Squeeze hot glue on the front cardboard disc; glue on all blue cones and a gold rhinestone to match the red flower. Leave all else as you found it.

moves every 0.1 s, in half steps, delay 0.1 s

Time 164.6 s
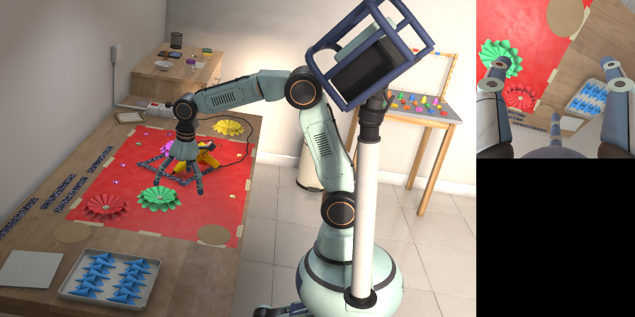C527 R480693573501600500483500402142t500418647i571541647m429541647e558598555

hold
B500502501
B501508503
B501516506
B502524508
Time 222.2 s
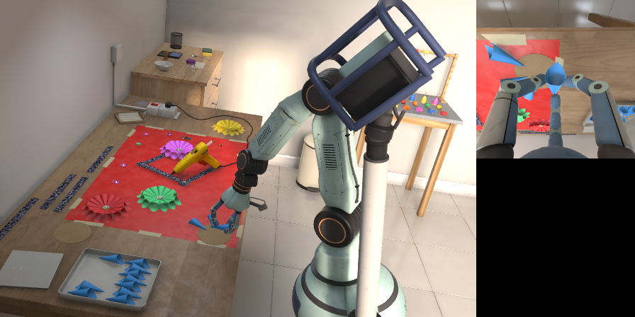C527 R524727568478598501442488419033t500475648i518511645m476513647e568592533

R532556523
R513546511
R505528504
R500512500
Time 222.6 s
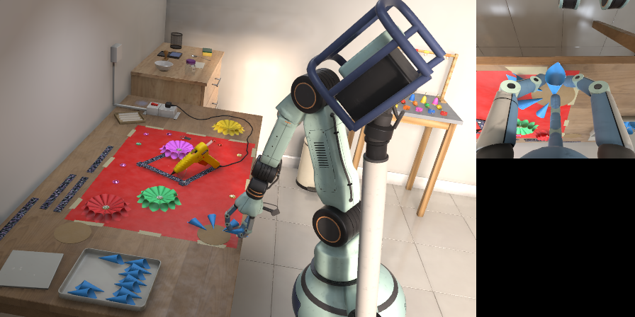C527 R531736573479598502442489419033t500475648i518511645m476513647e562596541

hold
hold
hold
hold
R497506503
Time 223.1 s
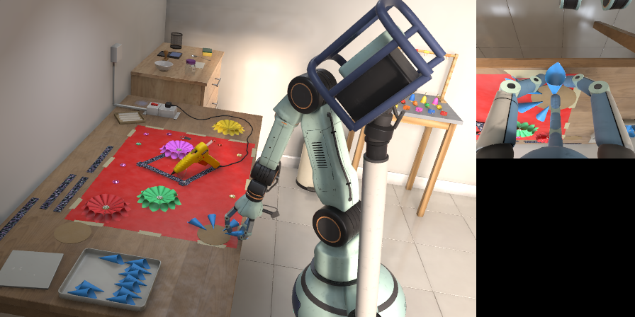C527 R531737572479598502442489419033t500475648i518511645m476513647e561596541

R492512503500498500500
R493514501
R497512501
hold
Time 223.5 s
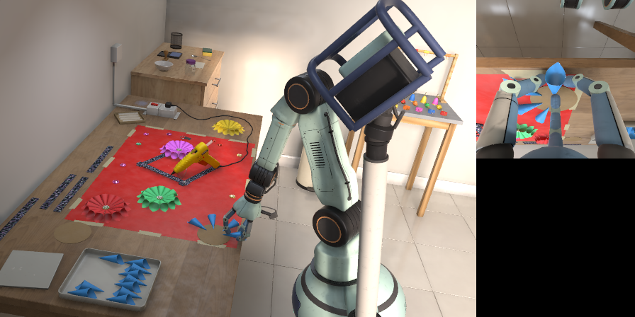C527 R530740573479598502442489419033t500475648i518511645m476513647e559598543

hold
hold
hold
R500502500t500501500i499499500
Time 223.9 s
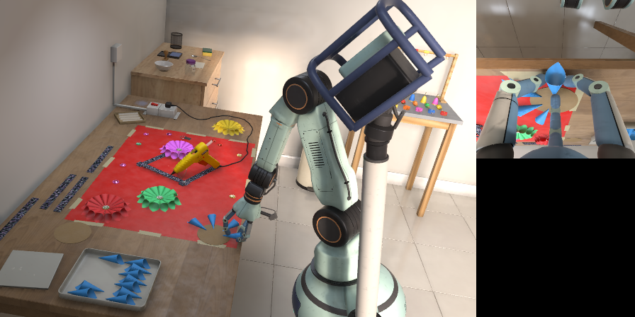C527 R530740573479598502442489419033t500475648i518511645m476513647e559598544

Rt500499500i499500500
R500500500t500498500i502501500m498501500
R500498500t500497500i503501500
R500490500m499500500
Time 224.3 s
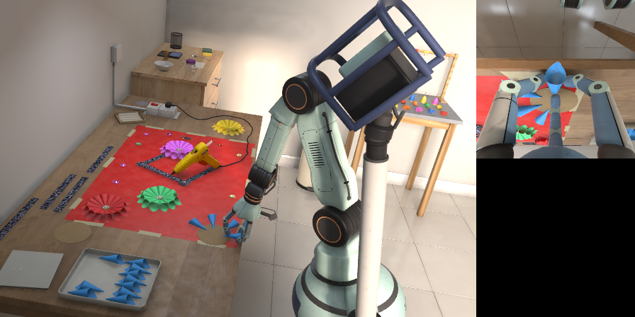C527 R530740573479598502442489419034t500474648i518512645m476514647e559598544

R500480500m501500500
R498464499t500500499i502501501
R495450496i502501501
R474448479i502501501
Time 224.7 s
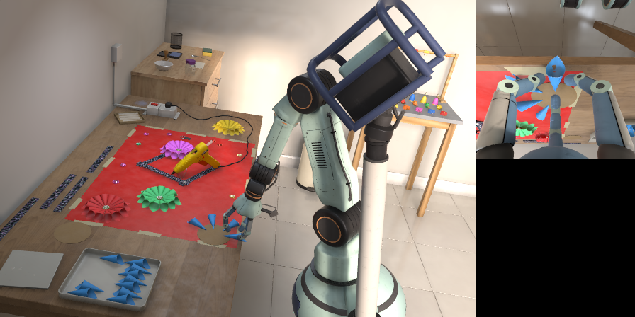C527 R529734573479598502442489419037t500472647i521513646m476514647e565594538

R446452461501498498500
R414470440499498497500i501500500
R390486424499500497500
R381496416499500497500
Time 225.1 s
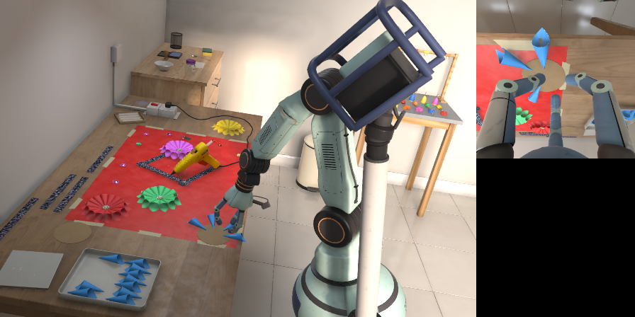C527 R515726563481598502443490418038t500473647i523513647m476514647e566593531

R374500411499500497500
R376500412497500497500
R375500409
R374502411499500497500
